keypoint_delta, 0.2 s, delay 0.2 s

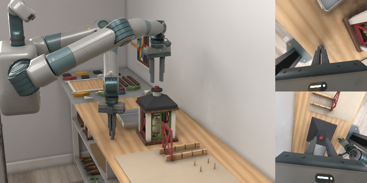R 91 605 2022, 0 100 -1, -90 -1 -43, 39. L -135 883 1995, -1 100 0, 98 1 -18, 5. Base. Camera 918, 0 31 95, 100 1 0

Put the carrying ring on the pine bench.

R498500500501500500501500500 L501500498496500502505500500 B500500500
